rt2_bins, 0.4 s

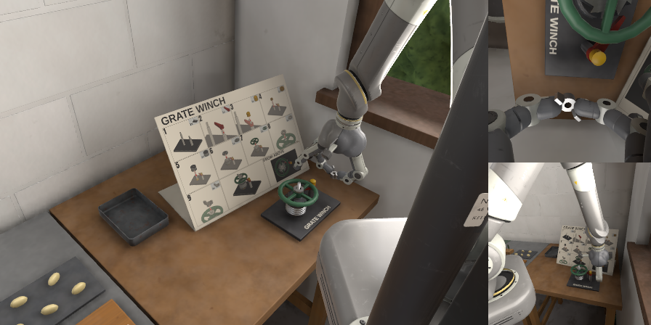R 521 28 87, 12 0 -99, 68 72 8, 13, tips 0 -21 157, 30 95 176, 0 15 159, -30 95 176. Base. Camera -267 336 726, 80 -7 -60, -7 -100 2

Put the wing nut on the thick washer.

0 111 153 147 125 129 70 255 128 128 128 128 128 128 128 128 128 128 128 128 128 128 128
